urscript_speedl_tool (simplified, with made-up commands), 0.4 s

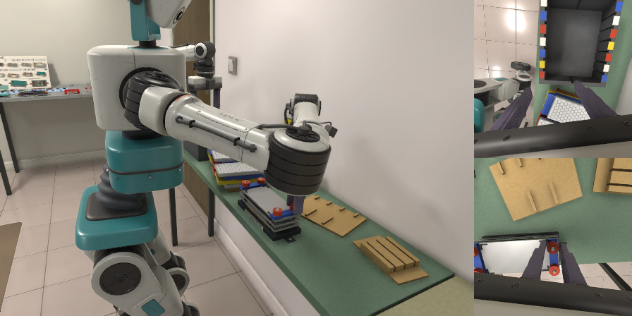R 161 416 718, 0 100 0, 25 0 -97, 30. L -117 324 1229, 0 100 0, 77 0 64, 91. Base. Camera 500, 1 37 93, 100 -2 0

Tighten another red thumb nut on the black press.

right: speedl(in_tool([0.000, 0.000, 0.000, 0.01, 0.00, -2.20]), a=5)
right: rq_move(195)
left: speedl(in_tool([0.000, 0.000, 0.000, 0.00, 0.00, 0.00]), a=5)
left: rq_move(74)
set_base([0.000, 0.000, 0.000])
